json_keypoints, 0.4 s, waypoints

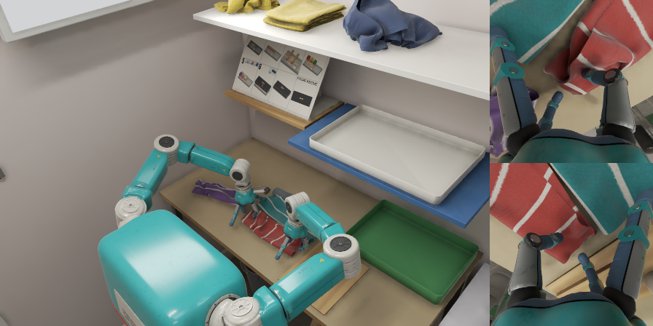R 494 -44 29, 2 9 -100, 1 -100 -9, 36, tips 0 -25 123, 95 0 109, 0 25 123, -95 0 110. L 490 200 30, 2 -8 -100, 0 -100 8, 44, tips 0 29 123, 95 0 110, 0 -29 123, -94 0 111. Base. Camera -256 -722 1153, 51 62 -59, 73 -68 -8
{"right": {"points": [491.7, -54.1, 148.2, 493.6, -15.5, 31.2, 493.9, -71.5, 26.2], "thumb": [0.0, -25.0, 122.8], "index": [95.3, 0.0, 109.5], "middle": [0.0, 24.6, 123.1], "ring": [-94.7, 0.0, 110.0]}, "left": {"points": [487.4, 209.9, 150.0, 490.1, 168.2, 33.1, 489.8, 231.8, 27.8], "thumb": [0.0, 28.6, 122.7], "index": [95.2, 0.0, 109.6], "middle": [0.0, -28.7, 123.0], "ring": [-93.6, 0.0, 110.9]}, "base": [0.0, 0.0, 0.000]}

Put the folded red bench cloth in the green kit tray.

{"right": {"points": [491.2, -53.5, 133.2, 493.3, -14.6, 16.2, 493.6, -71.1, 11.2], "thumb": [0.0, -25.2, 122.9], "index": [97.1, 0.0, 108.4], "middle": [0.0, 24.4, 123.1], "ring": [-96.8, 0.0, 107.9]}, "left": {"points": [487.1, 209.8, 134.0, 489.9, 167.7, 17.1, 489.7, 231.9, 11.8], "thumb": [0.0, 28.8, 122.7], "index": [96.7, 0.0, 108.7], "middle": [0.0, -29.2, 123.5], "ring": [-96.7, 0.0, 108.1]}, "base": [-0.1, 0.0, 0.000]}
